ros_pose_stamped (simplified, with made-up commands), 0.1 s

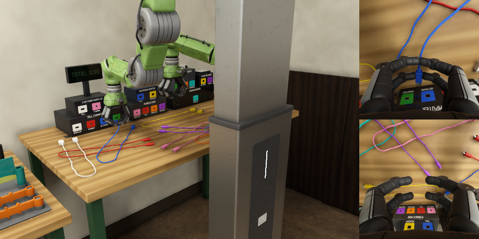R 381 -100 141, 0 0 -100, 0 100 0, 23, tips 18 -20 131, 18 20 130, -18 20 130, -18 -20 130. L 484 133 45, 1 0 -100, 22 97 0, 0, tips 17 5 131, 18 -6 130, -18 -13 132, -18 13 132. Base. Camera -659 762 477, 72 -62 -31, -66 -75 -2
right_pose: {position: {x: 0.3813, y: -0.1004, z: 0.1413}, orientation: {x: 0.000, y: -1.000, z: 0.000, w: 0.000}}
right_gripper: {position: 0.0233}
right_thumb: {thumb_x: 0.0184, thumb_y: -0.0198, thumb_z: 0.1309}
right_index: {index_x: 0.0184, index_y: 0.0196, index_z: 0.1304}
right_middle: {middle_x: -0.0184, middle_y: 0.0196, middle_z: 0.1304}
right_ring: {ring_x: -0.0184, ring_y: -0.0197, ring_z: 0.1304}
left_pose: {position: {x: 0.4838, y: 0.1331, z: 0.0451}, orientation: {x: 0.113, y: 0.994, z: 0.002, w: 0.005}}
left_gripper: {position: 0.0000}
left_thumb: {thumb_x: 0.0169, thumb_y: 0.0053, thumb_z: 0.1312}
left_index: {index_x: 0.0184, index_y: -0.0060, index_z: 0.1298}
left_middle: {middle_x: -0.0184, middle_y: -0.0127, middle_z: 0.1317}
left_ring: {ring_x: -0.0184, ring_y: 0.0127, ring_z: 0.1320}
base: {forward: 0.0000, left: 0.0000, turn_left: 0.000}

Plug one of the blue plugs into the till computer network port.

right_pose: {position: {x: 0.3819, y: -0.1005, z: 0.1412}, orientation: {x: 0.000, y: -1.000, z: 0.000, w: 0.000}}
right_gripper: {position: 0.0235}
right_thumb: {thumb_x: 0.0184, thumb_y: -0.0196, thumb_z: 0.1309}
right_index: {index_x: 0.0184, index_y: 0.0201, index_z: 0.1299}
right_middle: {middle_x: -0.0184, middle_y: 0.0201, middle_z: 0.1299}
right_ring: {ring_x: -0.0184, ring_y: -0.0192, ring_z: 0.1308}
left_pose: {position: {x: 0.5096, y: 0.1356, z: 0.0362}, orientation: {x: 0.013, y: 1.000, z: 0.002, w: 0.005}}
left_thumb: {thumb_x: 0.0189, thumb_y: -0.0218, thumb_z: 0.1023}
left_index: {index_x: 0.0184, index_y: 0.0300, index_z: 0.0903}
left_middle: {middle_x: -0.0184, middle_y: 0.0295, middle_z: 0.0874}
left_ring: {ring_x: -0.0184, ring_y: -0.0300, ring_z: 0.0866}
